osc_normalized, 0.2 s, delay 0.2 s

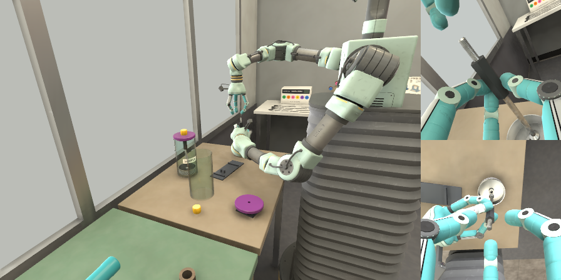R 556 -116 247, 0 0 -100, -55 -84 0, 39, tips 0 -27 147, 24 14 146, -24 14 146. L 538 -108 148, 34 -94 0, -94 -34 0, 10, tips 0 21 146, 4 -5 146, -10 -5 144. Base. Camera 164 1010 520, 42 -84 -34, -90 -43 -5

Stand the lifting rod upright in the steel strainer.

[0.000, 0.000, 0.000, 0.000, 0.000, 0.000, 0.44, 0.000, 0.000, 0.000, 0.000, 0.000, 0.000, 0.000, 0.000, 0.000, 0.000, -0.001, -0.002, 0.000, 0.000, 0.000, 1.00, 0.000, 0.000, 0.000, 0.000, 0.000, 0.000, 0.000, 0.000, 0.000, 0.000, 0.000, 0.000]
